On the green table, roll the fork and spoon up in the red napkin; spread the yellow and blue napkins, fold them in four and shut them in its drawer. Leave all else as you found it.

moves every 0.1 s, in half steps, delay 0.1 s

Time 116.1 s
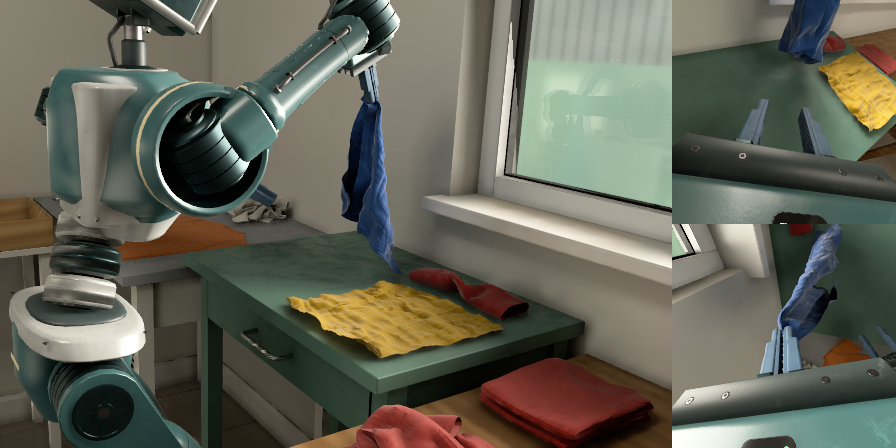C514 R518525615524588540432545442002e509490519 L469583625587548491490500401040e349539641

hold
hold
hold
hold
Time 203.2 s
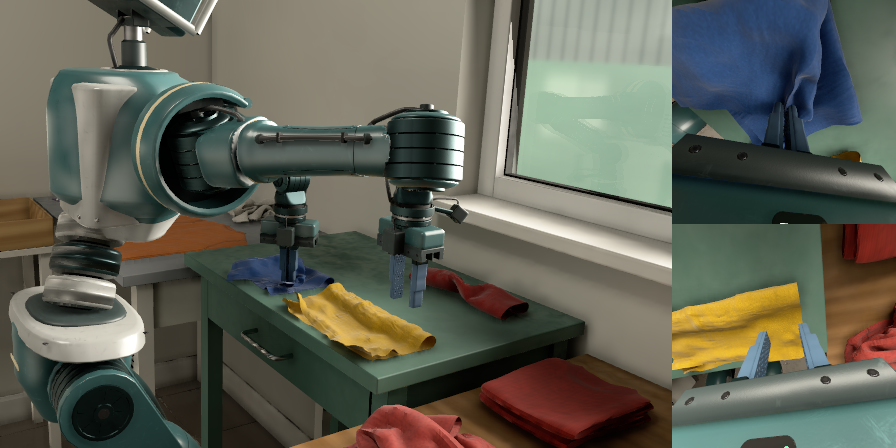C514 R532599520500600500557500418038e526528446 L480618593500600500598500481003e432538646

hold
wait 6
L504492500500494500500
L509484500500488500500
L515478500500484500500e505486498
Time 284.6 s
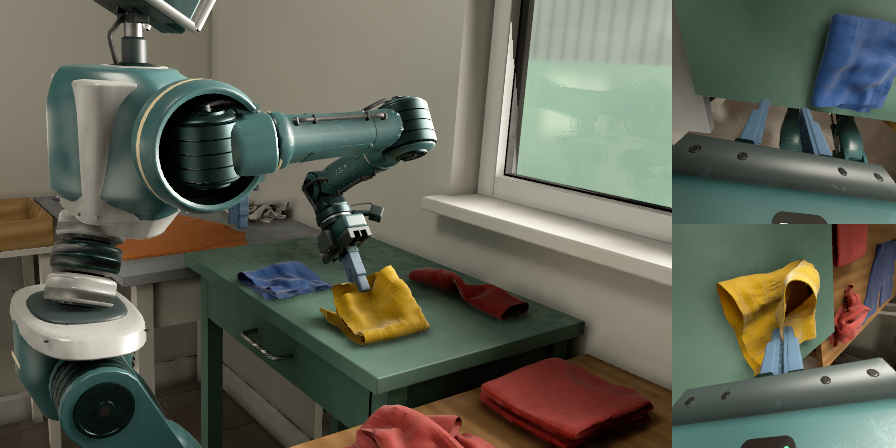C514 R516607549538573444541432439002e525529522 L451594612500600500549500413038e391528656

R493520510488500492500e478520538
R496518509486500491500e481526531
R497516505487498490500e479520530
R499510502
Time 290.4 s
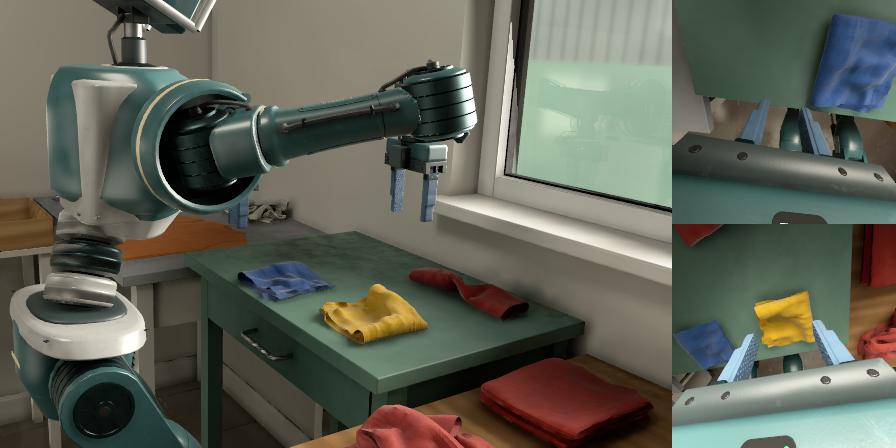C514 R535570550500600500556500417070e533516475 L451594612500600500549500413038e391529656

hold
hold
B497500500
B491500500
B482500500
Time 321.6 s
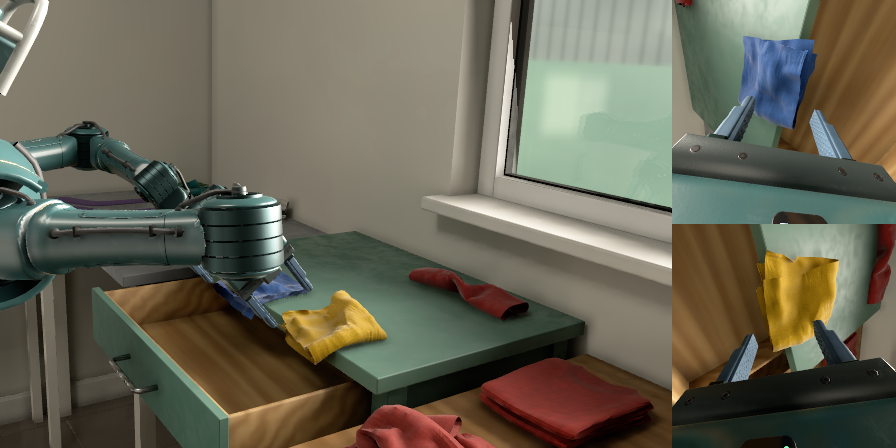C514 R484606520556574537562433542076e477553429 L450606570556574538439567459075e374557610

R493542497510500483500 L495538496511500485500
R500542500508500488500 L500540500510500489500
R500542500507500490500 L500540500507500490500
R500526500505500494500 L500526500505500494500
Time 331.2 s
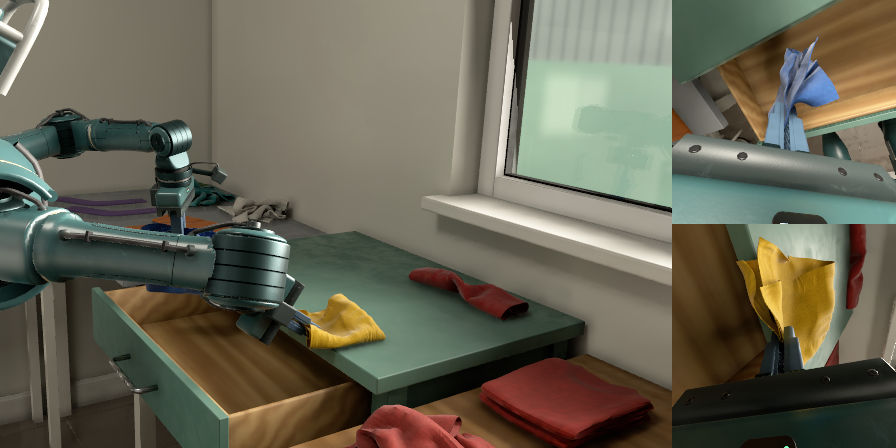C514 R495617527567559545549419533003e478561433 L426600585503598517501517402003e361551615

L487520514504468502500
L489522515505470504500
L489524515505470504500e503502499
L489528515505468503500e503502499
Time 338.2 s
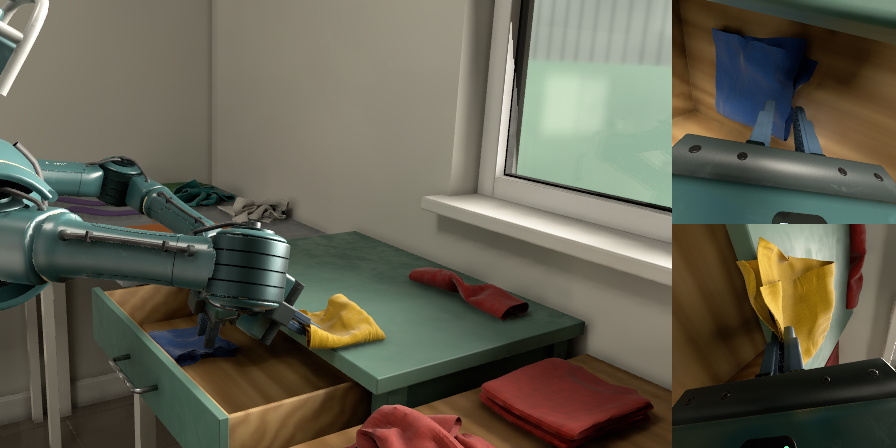C514 R495617527567559545549419533003e478561433 L442639566481594529552535422024e394568594

L501454494484500491500e477476527
L498454495484500491500e474478528
L496454500486500491500
L491454505488500492500
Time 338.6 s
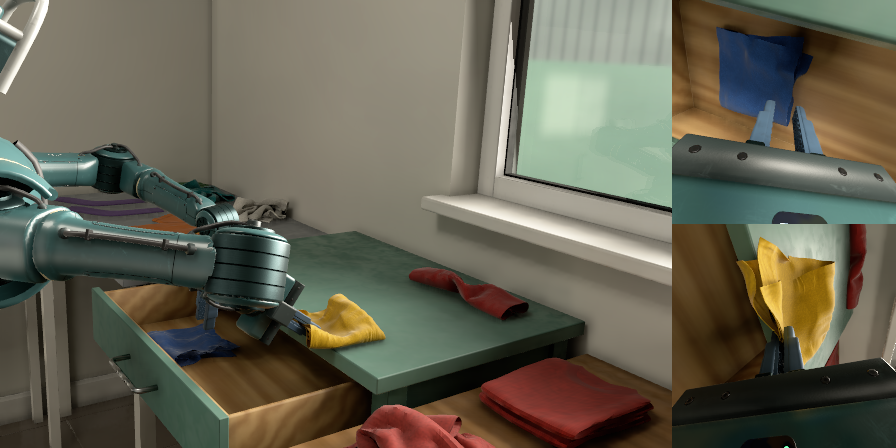C514 R495617527567559545549419533003e478561433 L442629565488597519554523419024e389563599

L482456516490500493500
L475456526490500493500
L466454535487500494500
L458454542487500494500
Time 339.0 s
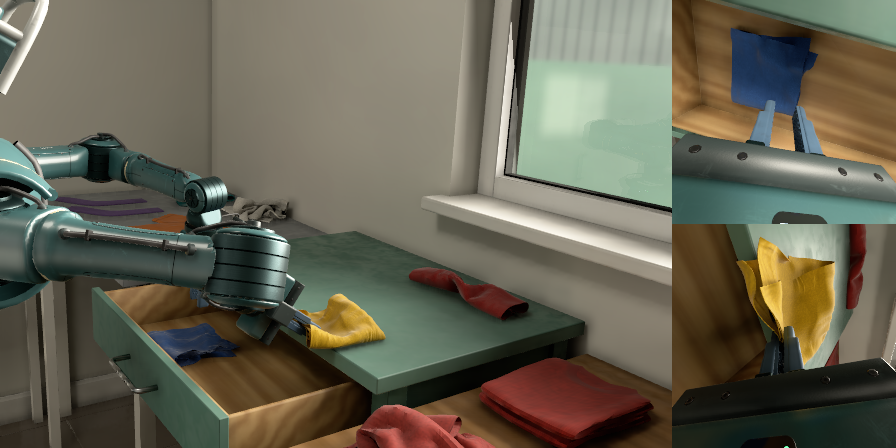C514 R495617527567559545549419533003e478561433 L437619570493599511555513418024e379559607

L452454551488500492500
L447454557490500493500
L440454563490498493500
L443456562490498493500
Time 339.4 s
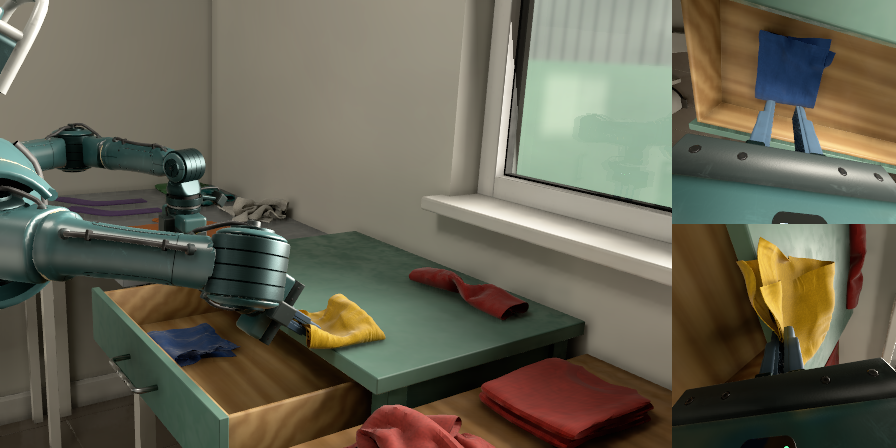C514 R495617527567559545549419533003e478561433 L426610582498600503556504417024e360557616

L462472540493500497500e438490515
L487490514e480490504
hold
hold
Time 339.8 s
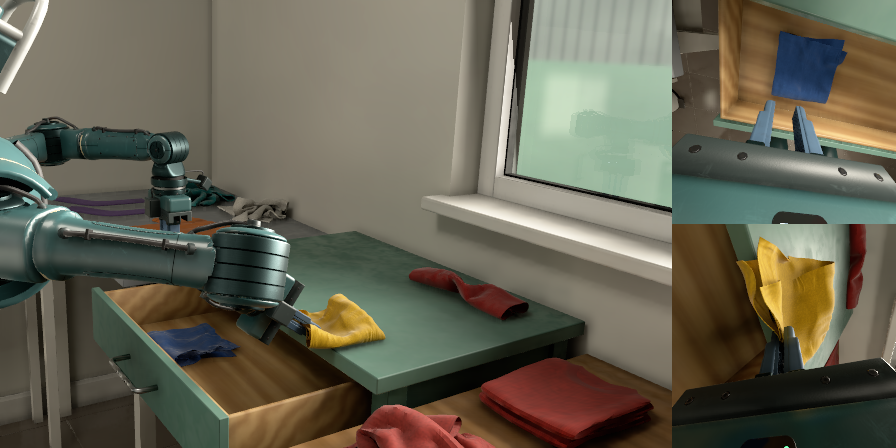C514 R495617527567559545549419533003e478560434 L421606587500600500556500417024e352555618

hold
hold
R498488499497500505500 L500500500
R496474498494500508500
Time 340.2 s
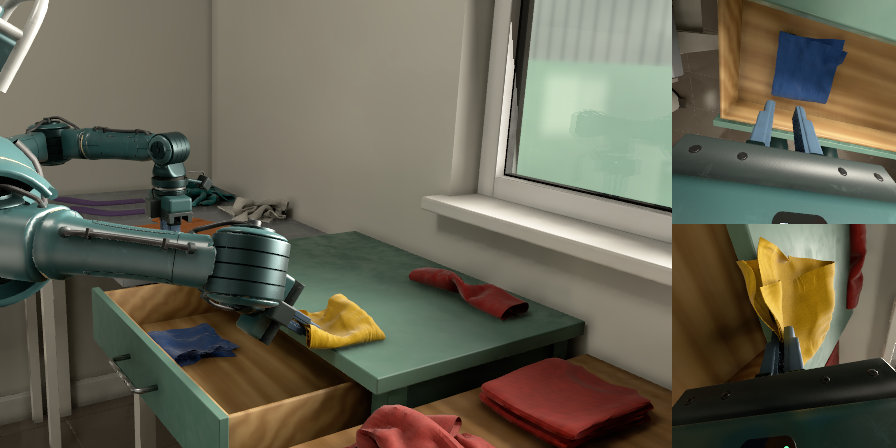C514 R495616527566560545550420533003e478560433 L421606587500600500556500417024e353555617

R494464499493500510500
R492462498493500510500
R490462498492500512500
R489462499492500512500
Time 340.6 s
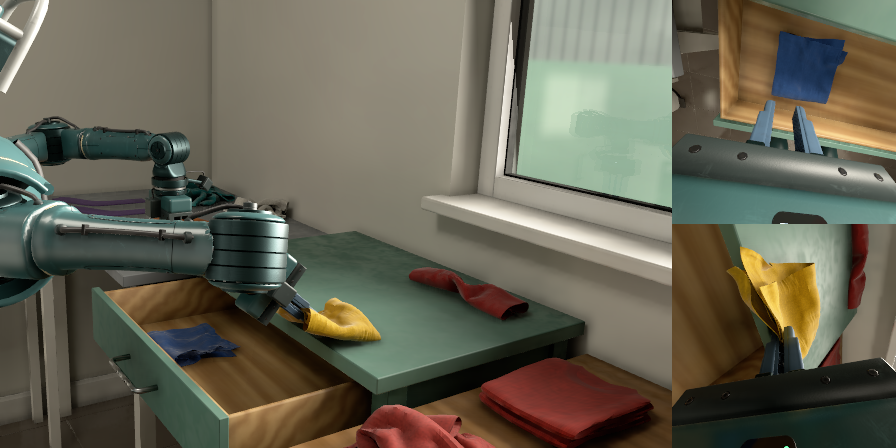C514 R493608526561567542555426538003e478554433 L421606587500600500556500417024e352555617

R486458498486498516500
R479454497482494520500
R472450498478492523500
R467452500478492525500
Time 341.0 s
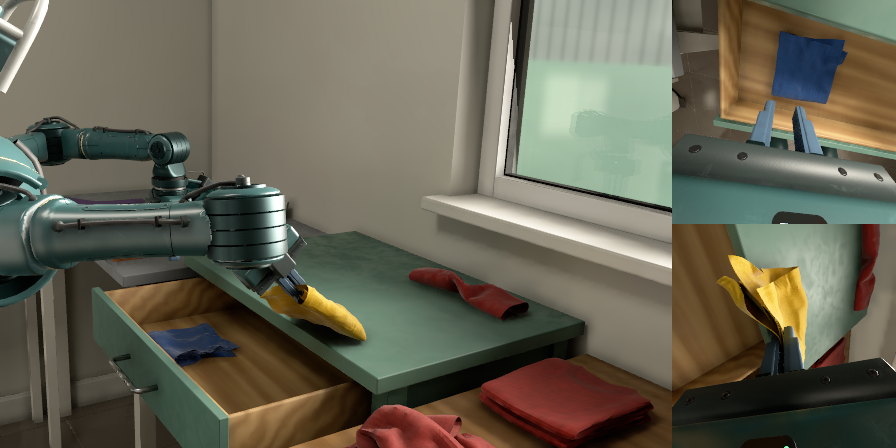C514 R489599526550579535563439548003e477546434 L421606587500600500556500417024e352555617

R464462501476494524500
R464474501477492522500
R463488505481482518500
R462498507486474511500
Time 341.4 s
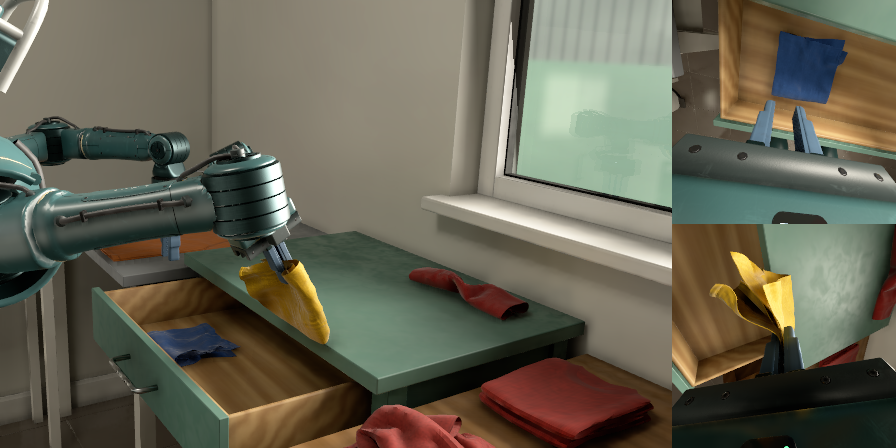C514 R482593526535590524566457562003e477541439 L421606587500600500556500417024e352555617

R461502508488470508500
R458504509488470508500
R457504511488470508500e497492521
R457506513488470508500e498492523
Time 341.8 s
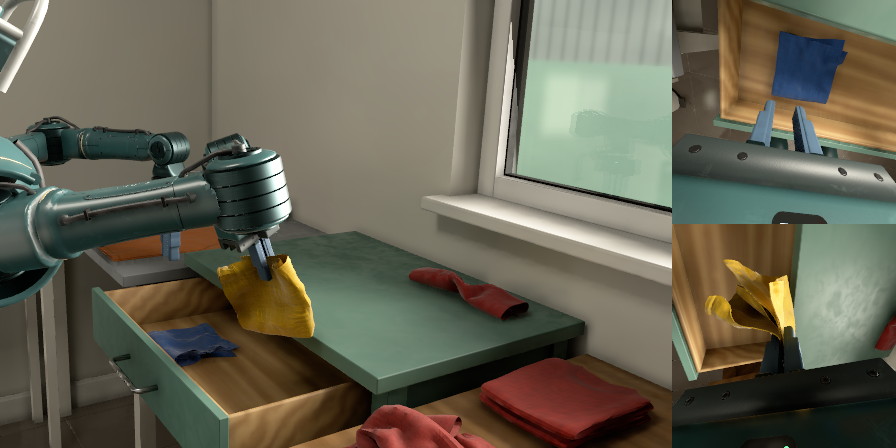C514 R473594528525594523553467578003e477540442 L421606587500600500556500417024e352555617

R458504516488470508500
R459506516488470508500
R462508515488468508500
R464506516488468508500
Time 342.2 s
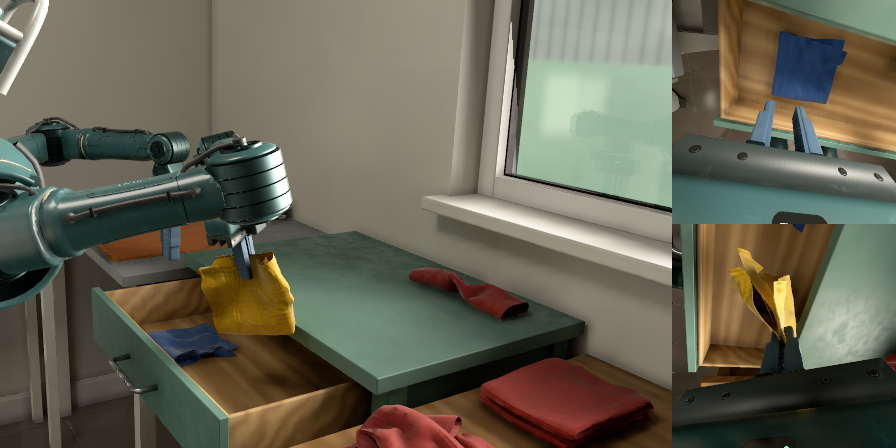C514 R465595531515597519535477591003e477540449 L421606587500600500556500417024e353555617

R470506517488470508500
R475508517490470508500
R480508519495470506500
R484510521501468503500
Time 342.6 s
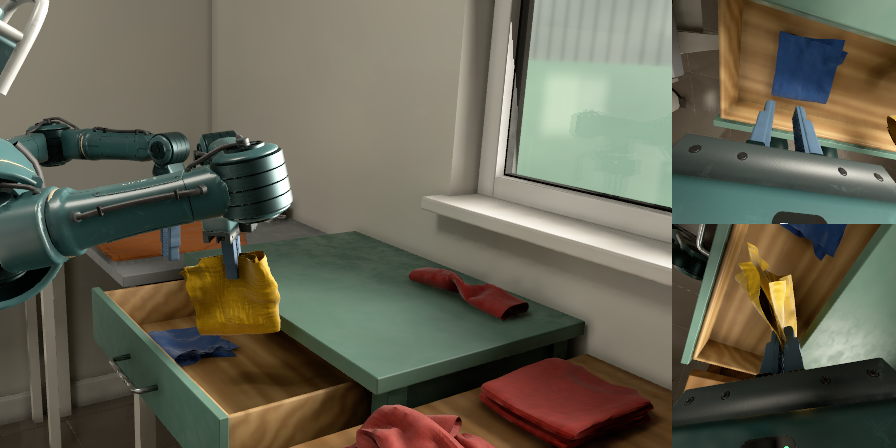C514 R459596535507599514516485598003e476541455 L421606587500600500556500417024e353555617

R485512522504468502500
R486516520504470502500
R486518520505470503500
R486522520505468503500
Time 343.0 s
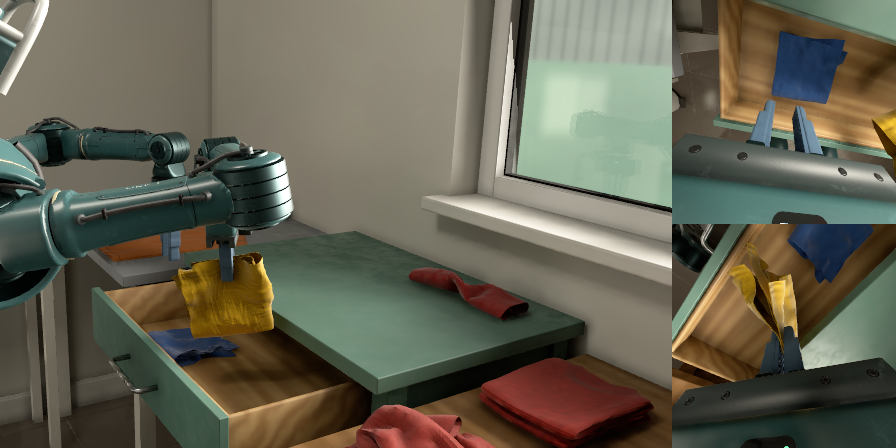C514 R456600539501598518494482598003e477544457 L421606587500600500556500417024e353555617

R486526520505468503500
R487528518504470502500
R488528516503470503500
R488530516505468504500
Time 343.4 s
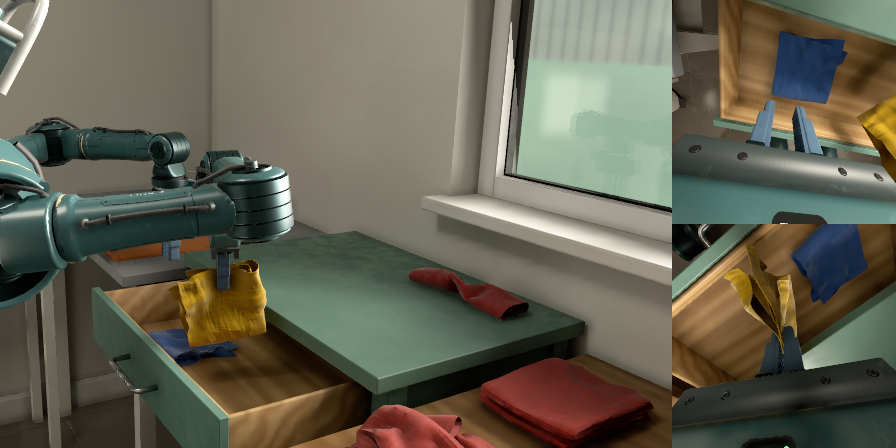C514 R453605543495598520472479594003e477549460 L421606587500600500556500417024e353555617

R488532516505468503500e500518509
R488536516505470503500
R491536516504470502500
R494536513504472502500
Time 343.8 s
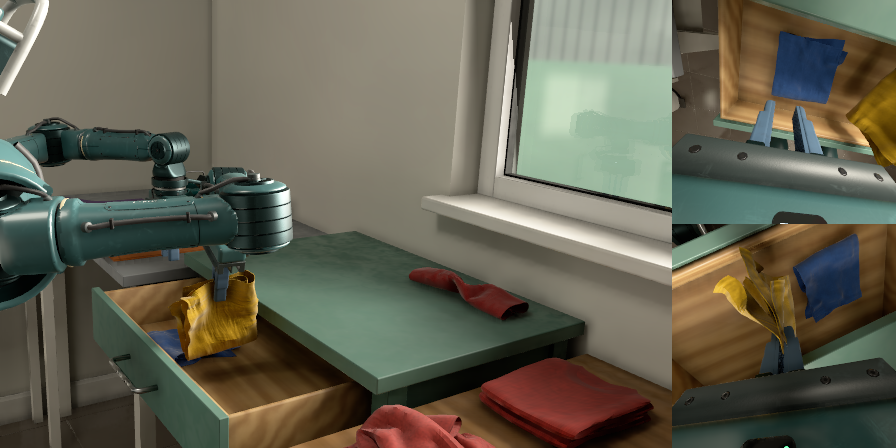C514 R451611546489597522455476586003e477552462 L421606587500600500556500417024e353556617

R496522509502482501500
R498508504502492501500
hold
R501498498500500500500
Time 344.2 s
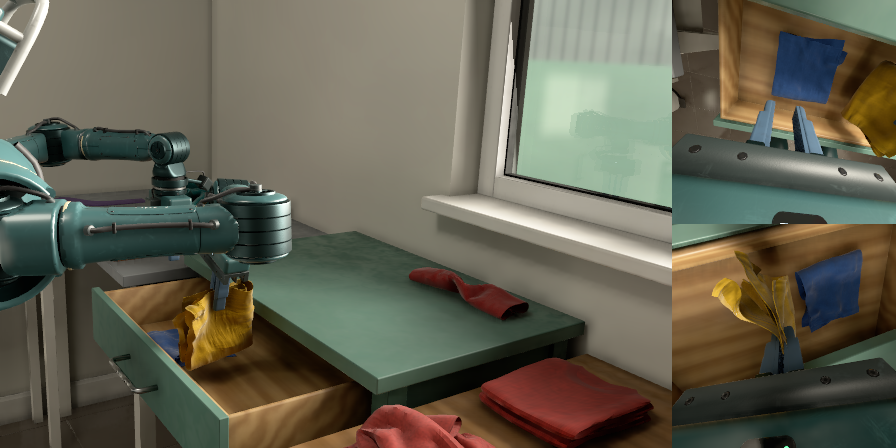C514 R450615548486597522446474580003e477556463 L421606587500600500556500417024e353556617

hold
hold
R499514502504500502500
R501526503508500506500
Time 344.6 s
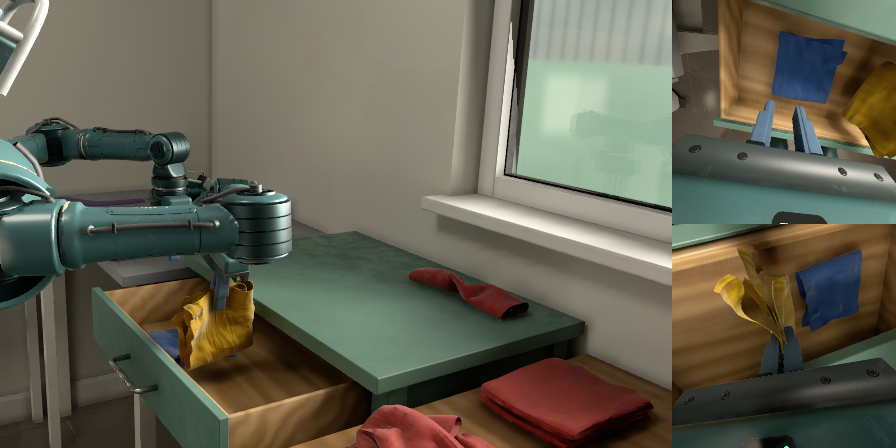C514 R450616548485596522446473580003e477557463 L421606587500600500556500417024e353556617

R503534499510500507500
R503530499512500508500
R502530496512500508500
R503528497512500508500
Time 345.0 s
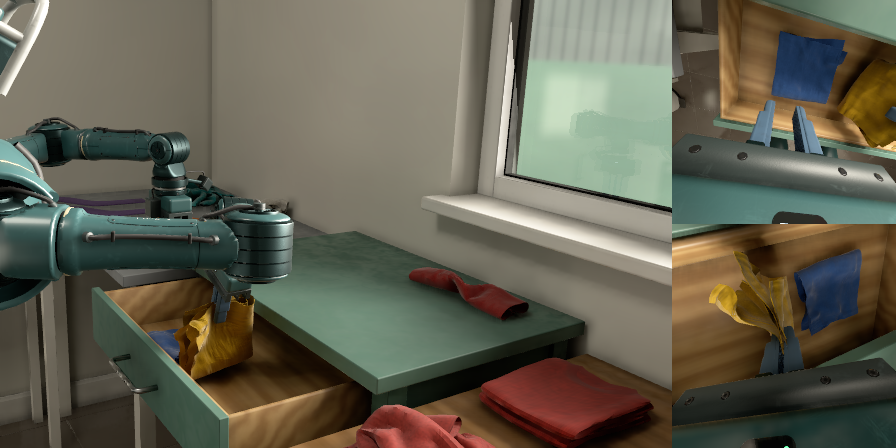C514 R451622548480593530448464577003e478563458 L421606587500600500556500417024e353556617

R508528493510500507500
R510526487512500508500
R514524480512500508500
R515524476512500508500
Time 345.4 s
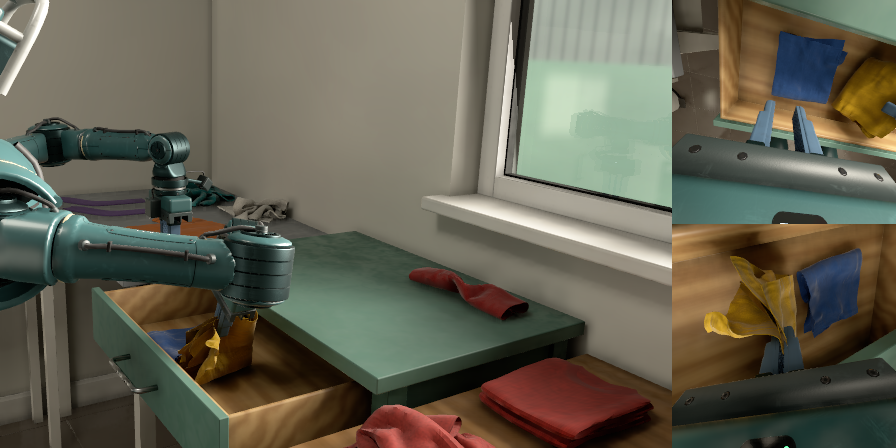C514 R452627546476590536450456575003e478567454 L421606587500600500556500417024e352556617

R518524475512500508500
R519522473512500508500
R519522473512500508500
R518522475512500508500
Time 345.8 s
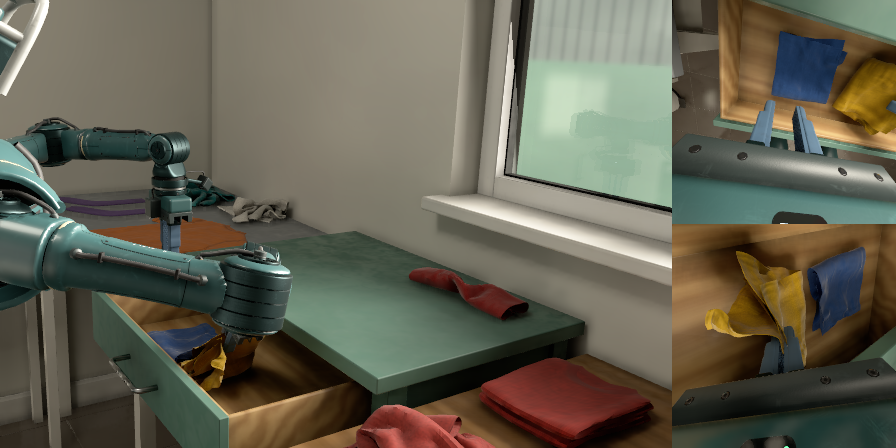C514 R456632541471585544453447571003e478572444 L421606587500600500556500417024e352556617

R517522477510500507500
R517520477510500507500
R516520479510500507500
R516522481510500507500
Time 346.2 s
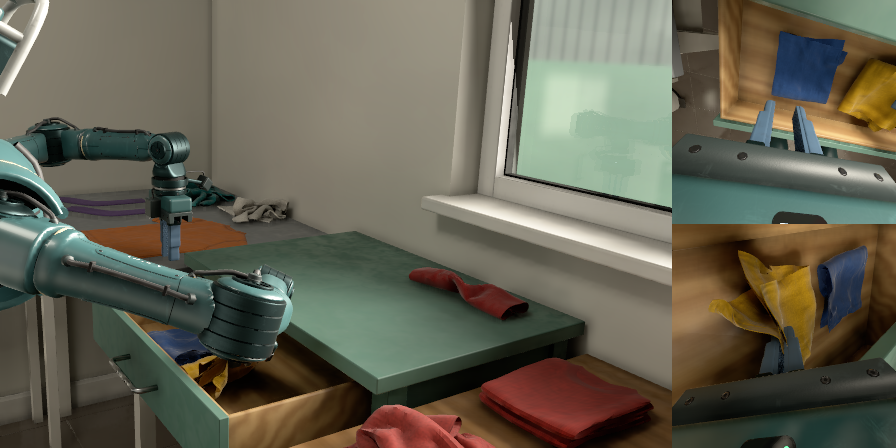C514 R460636536466580550456440566003e476576436 L421606587500600500556500417024e352556617

R515522483508498506500
R516520485507500503500
R514518489507500503500
R514520489505500503500
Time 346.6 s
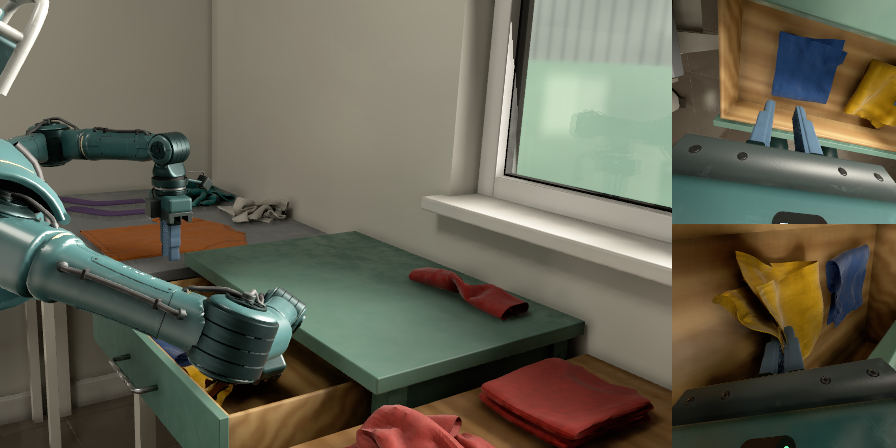C514 R463641533463575555458434562003e474580431 L421606587500600500556500417024e352556617

R515520491505500504500
R513518495505500504500
R508510497
hold
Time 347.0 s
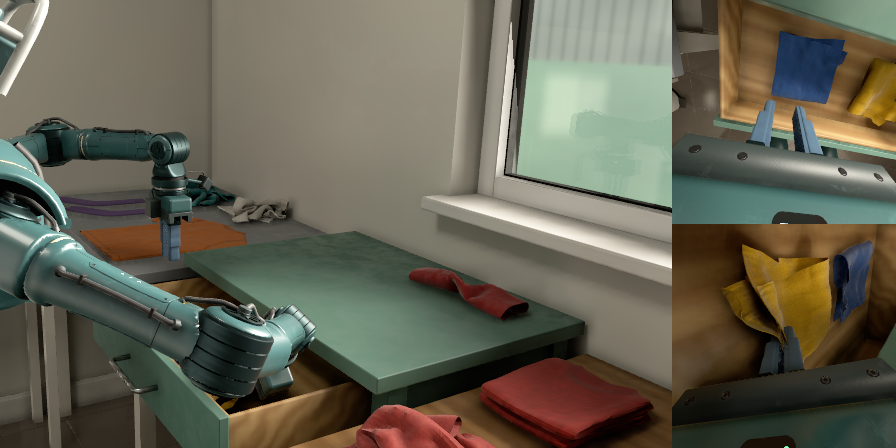C514 R466645531461572557460431560003e473584429 L421606587500600500556500417024e353556617

R500500500
hold
hold
R501504498499500497500
R504506495497500497500
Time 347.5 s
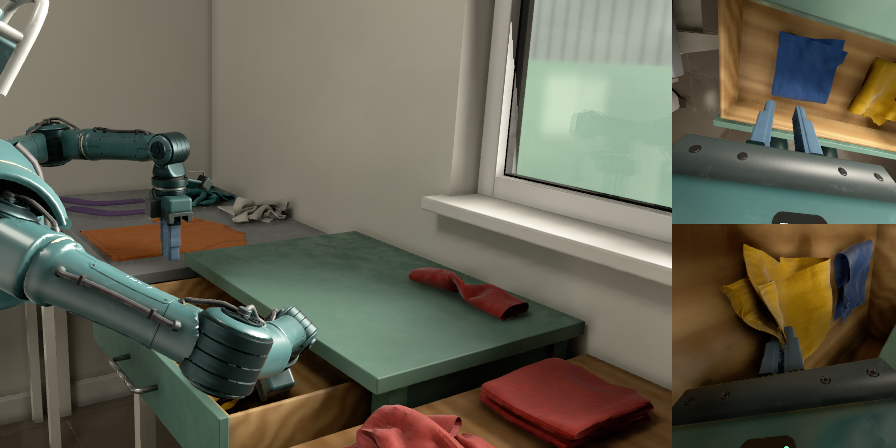C514 R466645531462573557459431560003e473583429 L421606587500600500556500417024e353556617

R504508495495500497500
R506508496493500497500
R503506497
hold
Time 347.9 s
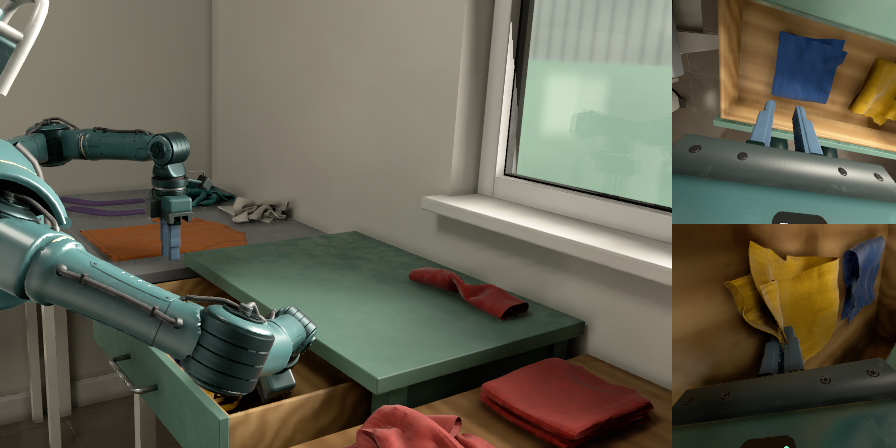C514 R467646530463575554458434562003e473583430 L421606587500600500556500417024e353556617

hold
hold
R500498500497500497521
R499496502495500496500
R499496502495500497500
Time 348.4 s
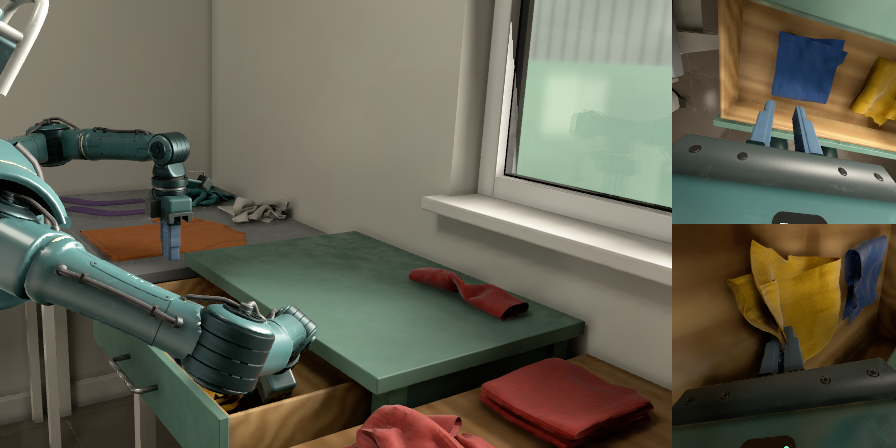C514 R467646530464577553457436563010e474582430 L421606587500600500556500417024e353556617

R500500500496500498500
R506500492492500494500e506482505
R510496483486500491500
R518490475484500488500
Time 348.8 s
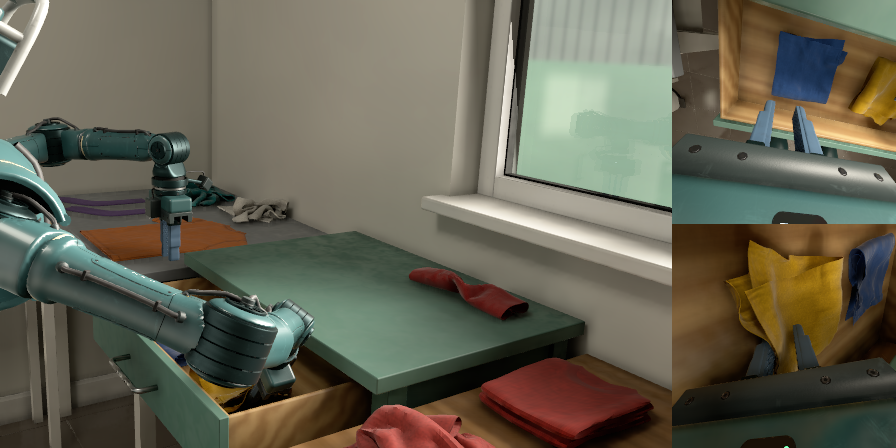C514 R468646529467581549455441567024e475579431 L421606587500600500556500417024e353556617

R521490470482500487500
R521486470482500487500
R516482474481500489500
R510476483481500489500
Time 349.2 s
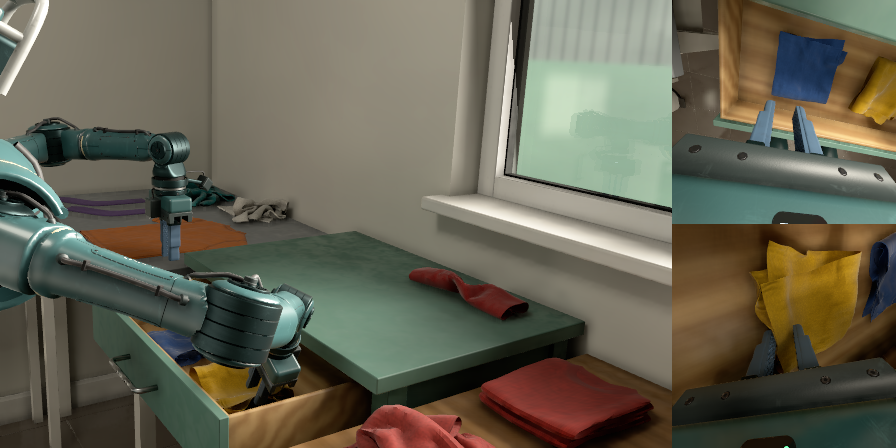C514 R472643523475589538450454573024e476573430 L421606587500600500556500417024e353556617

R507472490484500488500
R503464495485500489500
R501458494483500490500
R501450494483500490500
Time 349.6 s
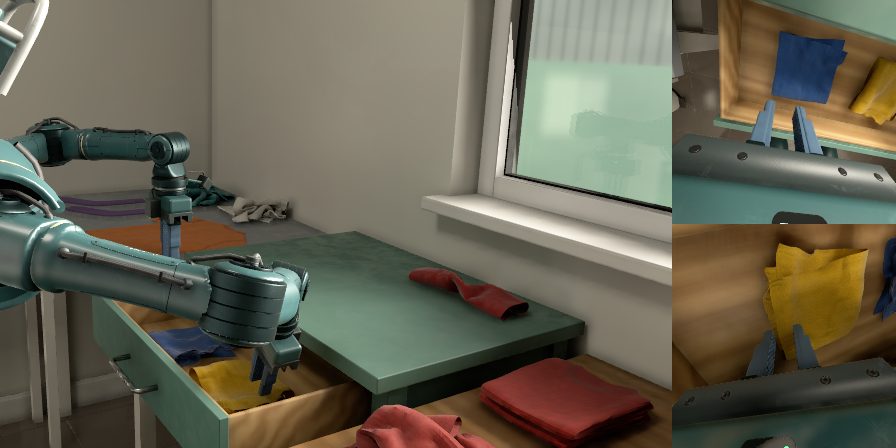C514 R473637521482595527447467578024e477568433 L421606587500600500556500417024e353556617

R500448496484500491500
R494444499484500491500
R485440504483500490500e506456534
R474432514484500488500
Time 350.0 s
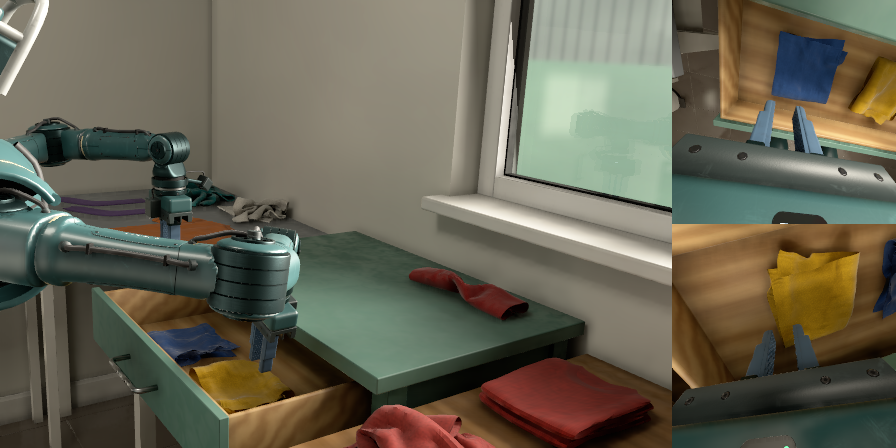C514 R472626520490598516445481582024e479560438 L421606587500600500556500417024e353555617

R463428523484498488500
R453422531481500489500
R450424532483500490500
R466450522490500493500
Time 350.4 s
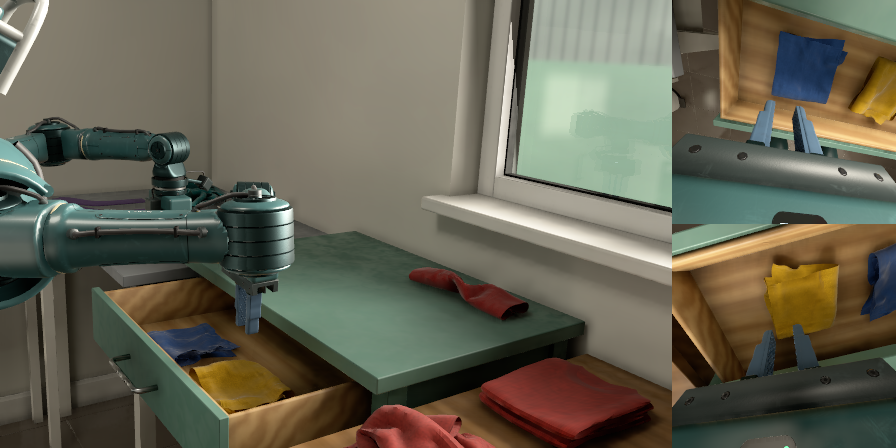C514 R464610525498600503444497583024e478550451 L421606587500600500556500417024e353555617

R488482508
hold
hold
hold
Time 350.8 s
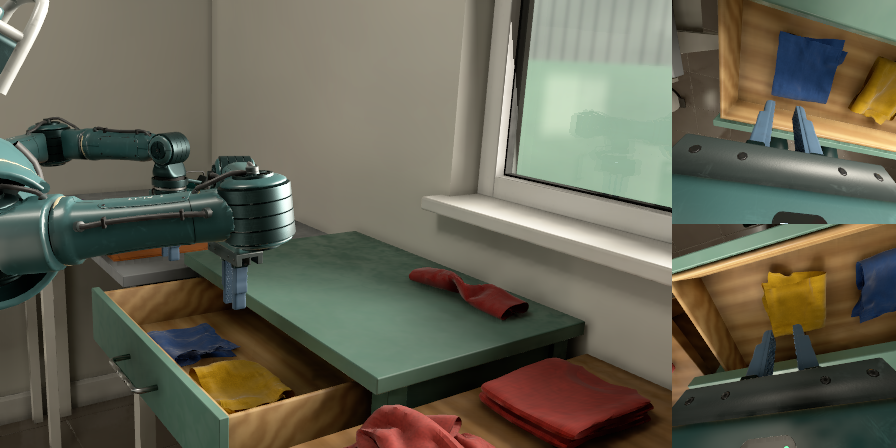C514 R461606526500600500444500583024e478549453 L421606587500600500556500417024e353555617

hold
hold
R502502501
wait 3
B497500500
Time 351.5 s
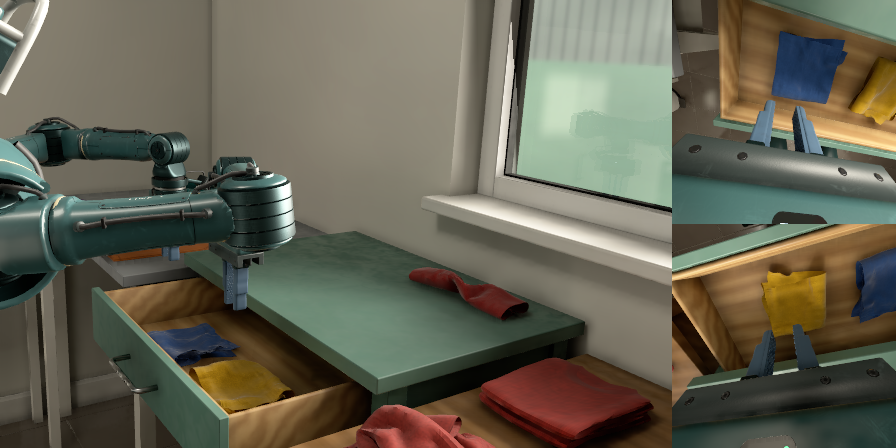C514 R461606527500600500444500583024e478549453 L421606587500600500556500417024e352555617

B486500501
B470499501
B455499502
B445499502
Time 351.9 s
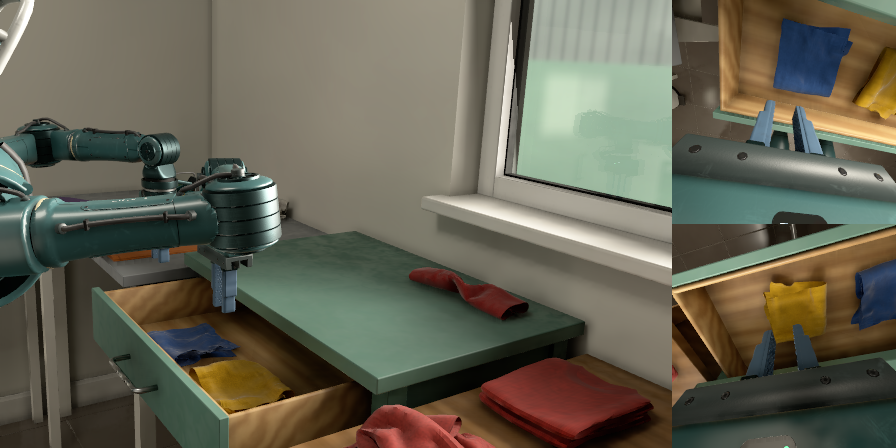C514 R453606521500600500444500583024e469549447 L413606581500600500556500417024e343555611

B441499502
B442499502
B449499502
B460499502
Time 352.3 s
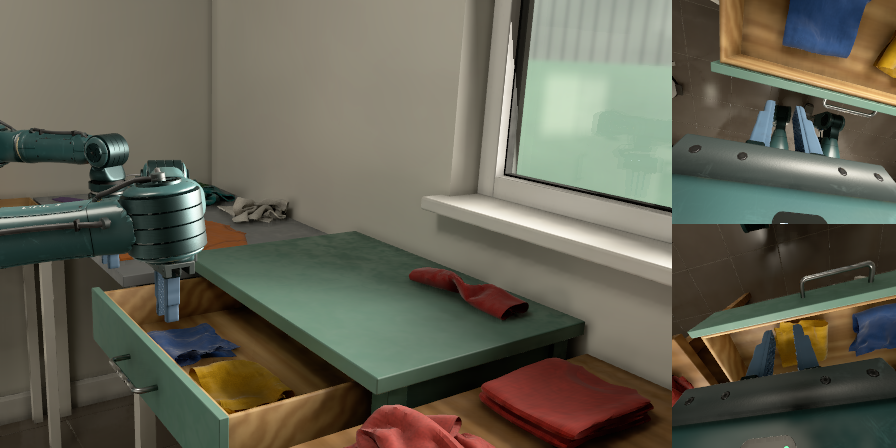C514 R433606507501600500443500582024e450549434 L392606567500600500557500418024e323555597

B475500501
B490500500
hold
hold
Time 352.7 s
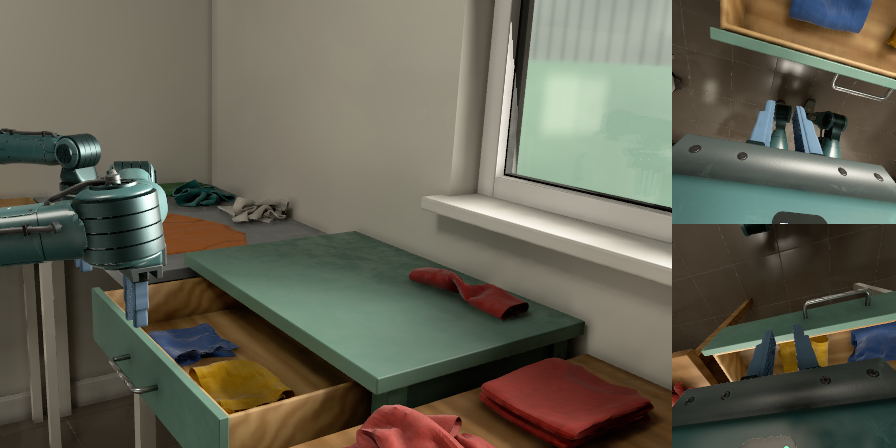C514 R427606504500600500443500582024e445549431 L387606564500600500557500418024e317555594

hold
hold
hold
R503498493500500500516 L504500491506514496506
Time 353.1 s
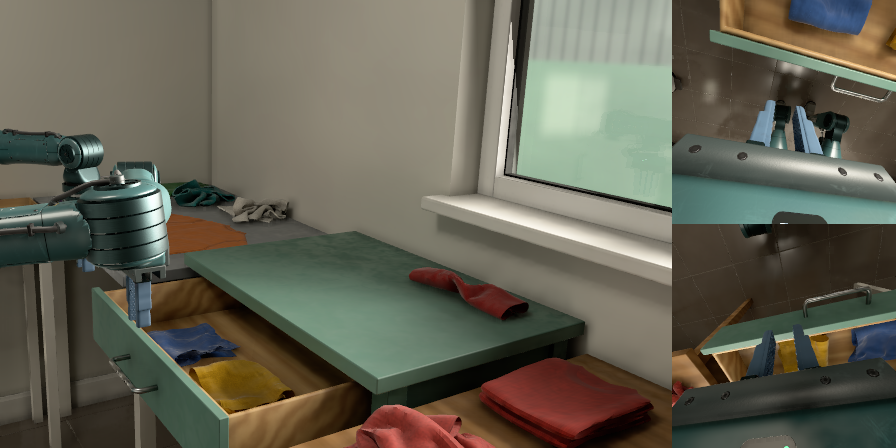C514 R428606504500600500443500582024e445549431 L387606564500600500557500418024e318555594

R507496485 L508502482510526493500
R510494483 L512502479512532492500
R510494483 L512504479514532493500
R509494484 L510506478515534491500
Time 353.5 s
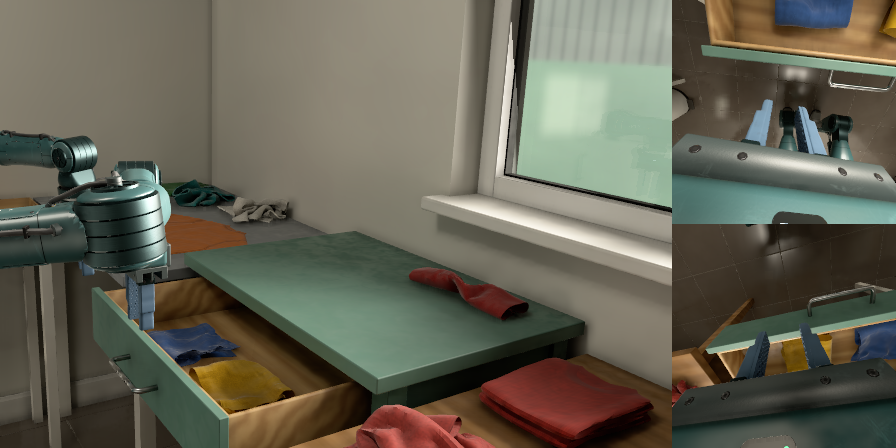C514 R429605501500600500443500582040e445549428 L389606561505600507542504409030e319555593

R510494483 L511506476513534491500
R510494483 L513508477512534492500
R508494482 L513508477512532492500
R508496482499502502500 L511508476512532492500
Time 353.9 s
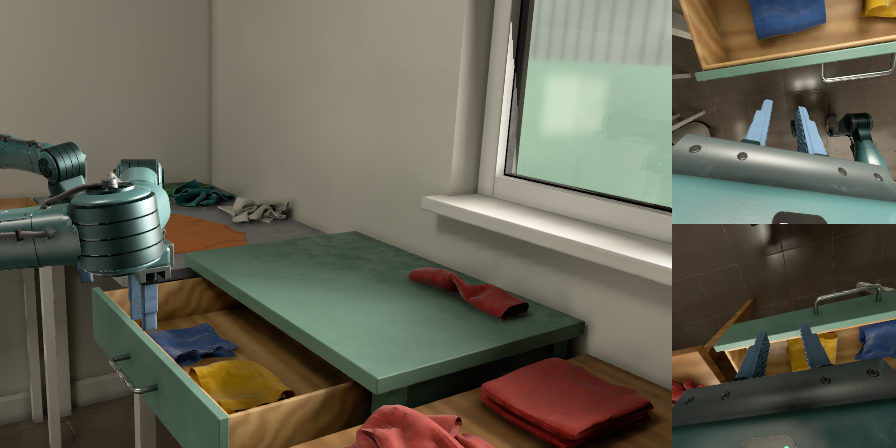C514 R431604498500600500443500582040e445548424 L391608556513598514519512402030e322556593

R508496484 L511510476512532492500
R509496484 L514512475512532492500
R510496483 L514512475513534491500e513494495
R510496483 L512510475513534491500e513498495
